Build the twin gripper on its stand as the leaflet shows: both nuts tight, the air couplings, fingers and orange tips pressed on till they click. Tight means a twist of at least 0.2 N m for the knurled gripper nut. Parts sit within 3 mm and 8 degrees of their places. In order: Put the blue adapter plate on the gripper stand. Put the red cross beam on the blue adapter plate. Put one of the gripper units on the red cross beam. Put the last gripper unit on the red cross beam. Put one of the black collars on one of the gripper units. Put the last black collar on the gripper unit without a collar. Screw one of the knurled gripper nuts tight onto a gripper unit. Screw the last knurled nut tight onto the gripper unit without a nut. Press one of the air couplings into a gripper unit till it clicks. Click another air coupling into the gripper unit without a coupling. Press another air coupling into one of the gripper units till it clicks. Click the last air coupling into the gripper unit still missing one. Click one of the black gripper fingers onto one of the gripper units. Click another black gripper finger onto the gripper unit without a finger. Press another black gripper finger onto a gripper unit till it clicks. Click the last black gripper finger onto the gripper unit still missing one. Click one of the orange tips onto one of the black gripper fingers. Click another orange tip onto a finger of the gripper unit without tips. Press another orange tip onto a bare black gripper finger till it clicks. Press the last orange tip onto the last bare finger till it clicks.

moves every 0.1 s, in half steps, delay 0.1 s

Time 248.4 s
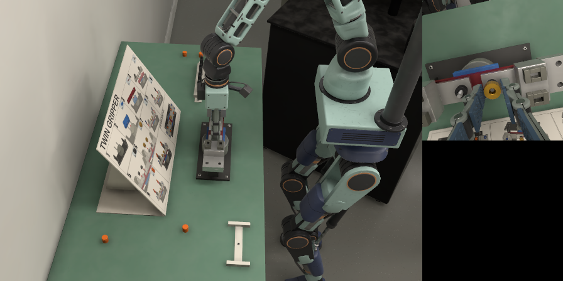C547 R509755502501600499500499400025e562622533

hold
R500500500500502500491
R500500500500508500500
R500500500500544500500
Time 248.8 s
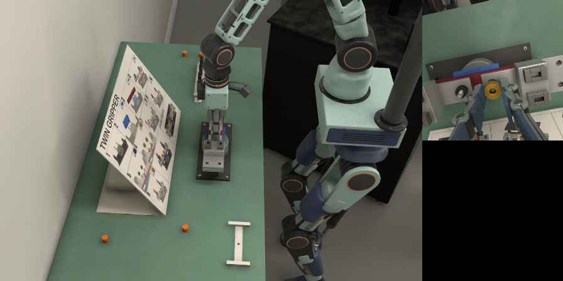C547 R509755502501600499499499400024e562622533

R500500500500584500500
R500500500500602500500
R500500500500606500500
R500500500500606500500
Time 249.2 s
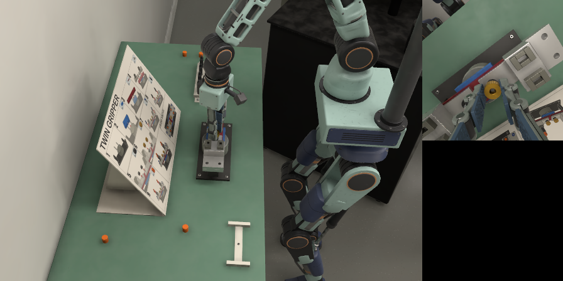C547 R509755502500600499440500420024e564622528

R500500500500604500500
R500500500501604498500
R500500500501606498500e509498471
R500500500501606498500
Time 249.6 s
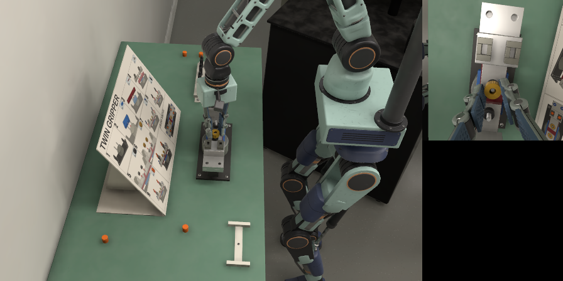C547 R509755502500600499401500489024e565621523

R500500500501604498500
R502500501501606498500
R502500501500604500500
R503500499500604500500
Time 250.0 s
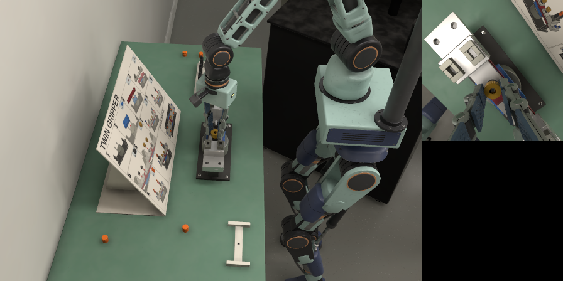C547 R509755502500600499423500564024e567621518

R503500499501606498500
R503498499501606498500
R503498499500604500500
R503498499500604500500
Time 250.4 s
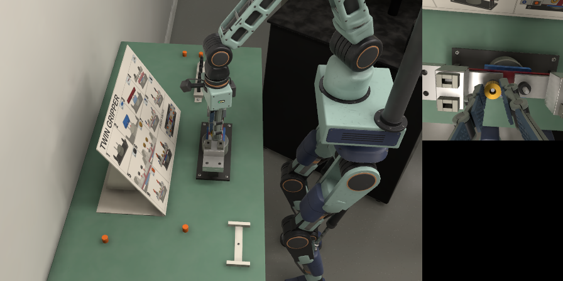C547 R509755502500600500493500600024e568621514

R503498499500606500500
R503498499498606499500
R503498499498606499500
R503498499500606500500e508504468
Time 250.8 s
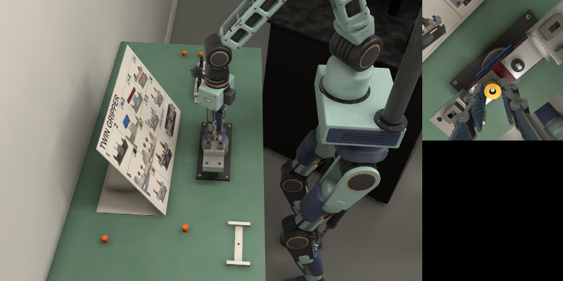C547 R509755502500600499567500574024e569622510

R503498499501604498500
R503498499501606498500
R503498499500606500500
R503498499500606500500
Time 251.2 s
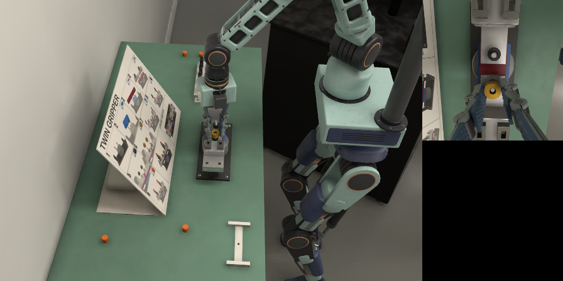C547 R509756502500600499600500502024e571623503

R503498499501604498500
R503498499501606498500
R501498498501598498500
R501498498500560500500
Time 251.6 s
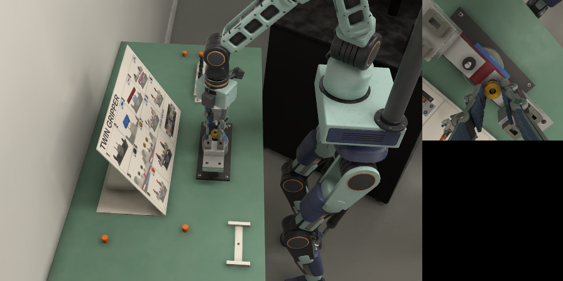C547 R509756502500600499571500430024e572625496

hold
R501498498500502500500
hold
R501498498500498500510
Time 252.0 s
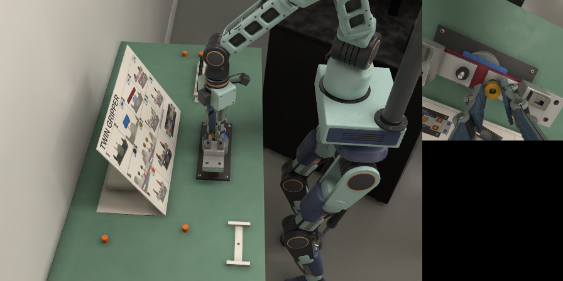C547 R509756502500600499558499418024e573626495

R501498498500490500509
R501500498500478500500
R500502500500446500500
R499502502500412500500
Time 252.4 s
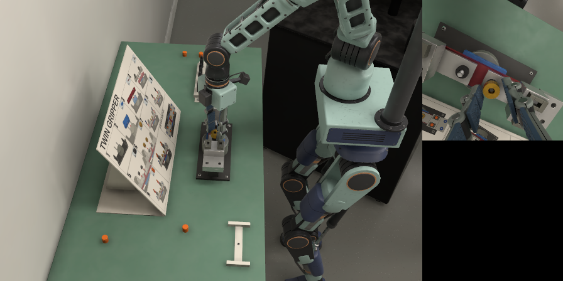C547 R509755502500600499568499427033e572625497

R499500502500398500500
R500500500500398500500
R500500500500396500500
R500500500500396500500
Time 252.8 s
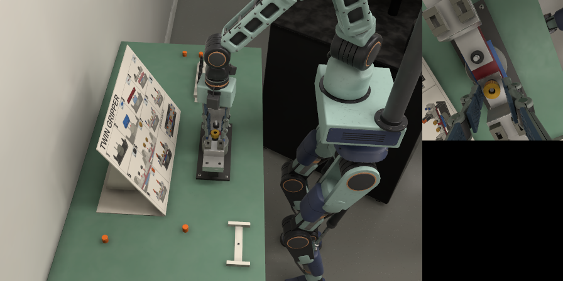C547 R509756502500600500599500485033e571623503

R500500500498396499500
R500500500498396499500
R499498502500398500500e498498519
R500498500500398500500
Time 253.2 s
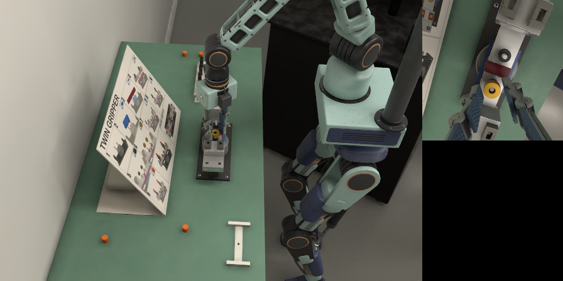C547 R509756502500600499573500568033e569622510

R501500498500396500500
R500500500500396500500
R500500500500396500500
R500500500498396499500
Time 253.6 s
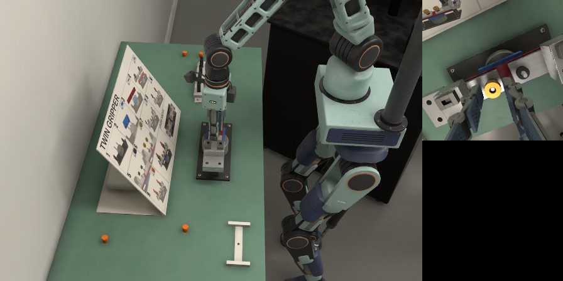C547 R509756502500600500502500600033e568622515

R500500500498398499500
R499500502499398502500
R500500500499396502500
R500500500500396500500
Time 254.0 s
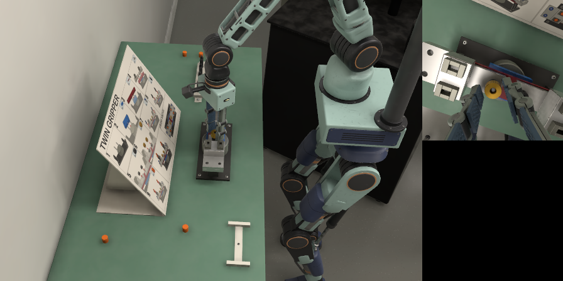C547 R509756502500600499430500572033e567621520

R500500500500396500500
R500500500500396500500
R500500500500396500500
R500500500500396500500
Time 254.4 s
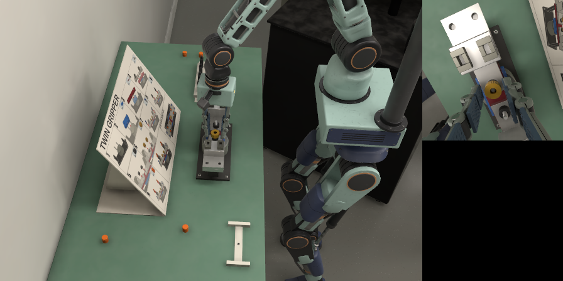C547 R509755502500600499400500500033e565621524

R500500500500396500500e494500513
R500500500500396500500
R500500500500396500500
R499500502499396502500
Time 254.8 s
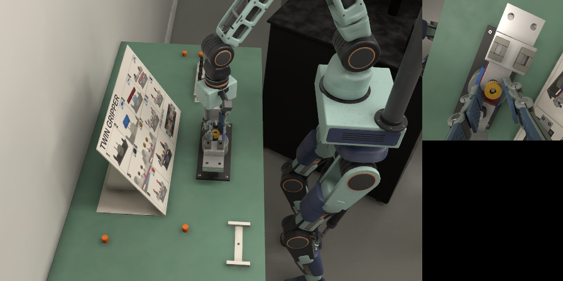C547 R509756502501600500430500428033e563622528

R500500500499396502500
R500500500500404500500
R500500500500442500500
R500500500500480500500
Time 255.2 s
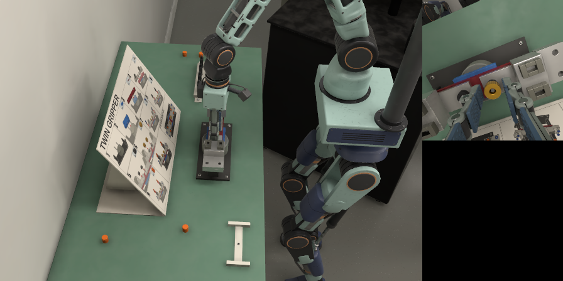C547 R509755502500600500496500400033e562622532

hold
R498500499500502500480
hold
hold
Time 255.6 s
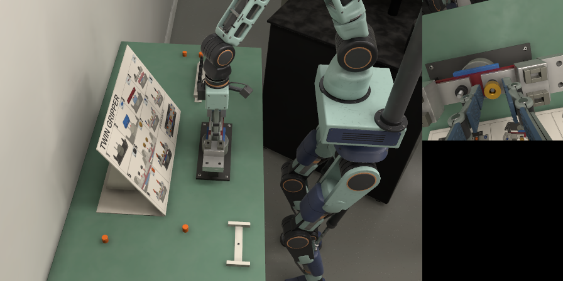C547 R509755502500600500499500400027e562622532

hold
hold
hold
R501500498500506500500
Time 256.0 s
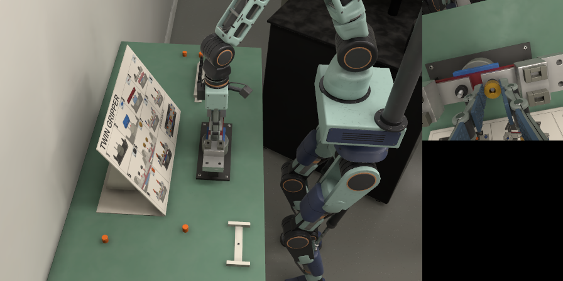C547 R509755502500600500499500400024e562622532

R501500498500544500500
R503500499500584500500
R503500499500602500500
R501500498500606500500
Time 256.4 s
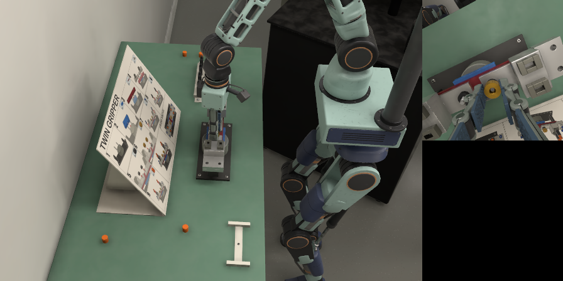C547 R509756502500600500457500410024e563622529

R501500498500604500500
R501500498500606500500
R501500498498606499500
R501500498498606499500
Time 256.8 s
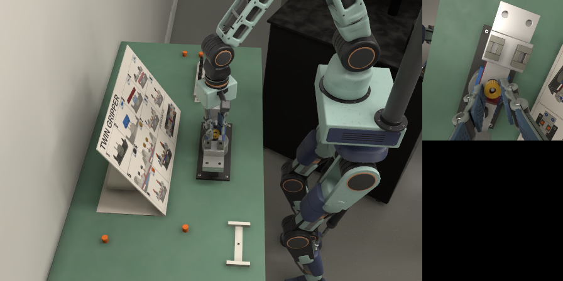C547 R509756502500600500405500468024e565621525

R501500498500606500500
R501500498500604500500
R501500498500606500500e508500473
R501500498501606498500
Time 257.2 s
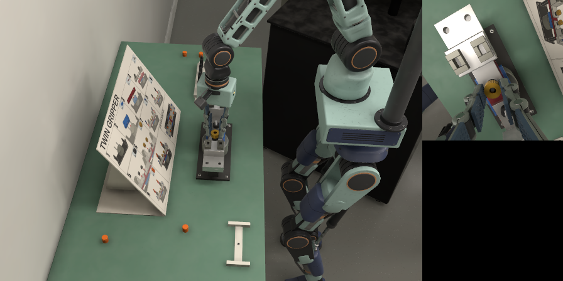C547 R509756502500600499412500547024e566621520

R501500498501604498500
R501500498500604500500
R501500498500604500500
R501500498500606500500
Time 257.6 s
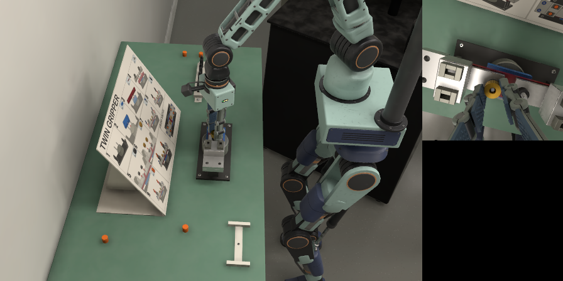C547 R509756502500600500472500596024e567621515

R501500498500606500500
R501500498500604500500
R501500498500606500500
R501500498500606500500
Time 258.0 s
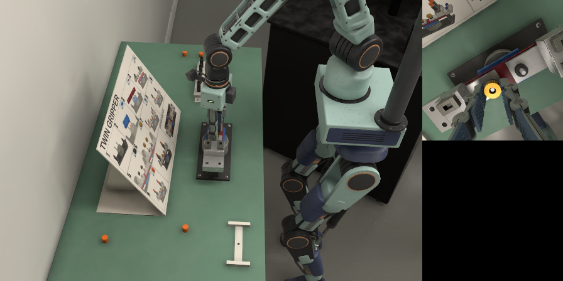C547 R509756502500600500551500586024e569622510

R501500498500606500500
R503500499500606500500e509506469
R503500499500606500500
R502500501500602500500
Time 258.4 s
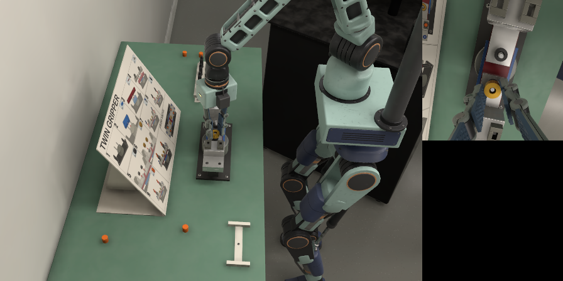C547 R509756502500600499597500523024e571623504

R501500503501576498500
R503500503501552498500
R500500500500492500500
hold
